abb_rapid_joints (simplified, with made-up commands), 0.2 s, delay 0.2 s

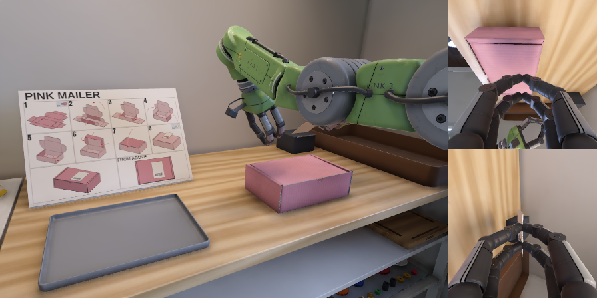R joints -7 -11 63 55 8 -52 19, 725 -139 174, 88 4 -47, 47 2 88, 0, tips 19 -6 146, 18 6 146, -18 5 146, -18 -6 146. L joints 4 25 49 36 82 -139 -119, 627 120 162, 2 -47 -88, 100 4 0, 0, tips 19 7 147, 18 -6 146, -18 -7 146, -18 5 146. Torso joints 676. Base. Camera 7 548 353, 87 -40 -29, -41 -91 3
T_ROB_R: MoveAbsJ [-6.7,-11.1,62.6,55.2,8.4,-52.4,19.5], v10, fine, tool0;
T_ROB_R: g_MoveTo 0.0;
T_ROB_R: Set_thumb [18.9,-5.6,145.8];
T_ROB_R: Set_index [18.4,5.7,145.6];
T_ROB_R: Set_middle [-18.4,4.9,145.7];
T_ROB_R: Set_ring [-18.4,-6.4,145.8];
T_ROB_L: MoveAbsJ [4.1,24.8,48.9,36.1,82.5,-138.8,-119.3], v10, fine, tool0;
T_ROB_L: g_MoveTo 0.0;
T_ROB_L: Set_thumb [18.5,6.5,146.6];
T_ROB_L: Set_index [18.4,-6.1,146.4];
T_ROB_L: Set_middle [-18.4,-6.9,146.4];
T_ROB_L: Set_ring [-18.4,5.5,146.5];
Set_torso [675.7];
Set_base [0.0,0.0,0.0];

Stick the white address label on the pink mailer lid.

T_ROB_R: MoveAbsJ [-17.1,-22.3,67.6,63.8,-0.7,-58.9,33.8], v300, fine, tool0;
T_ROB_R: Set_thumb [18.9,4.4,140.7];
T_ROB_R: Set_index [18.4,-7.4,138.5];
T_ROB_R: Set_middle [-18.4,-9.9,138.5];
T_ROB_R: Set_ring [-18.4,7.9,138.5];
T_ROB_L: MoveAbsJ [4.1,24.7,48.9,36.3,82.4,-138.7,-119.3], v10, fine, tool0;
T_ROB_L: Set_thumb [18.5,2.6,144.7];
T_ROB_L: Set_index [18.4,-2.1,144.4];
T_ROB_L: Set_middle [-18.4,-1.9,144.1];
T_ROB_L: Set_ring [-18.4,0.3,143.9];
Set_base [0.3,-0.1,0.0];
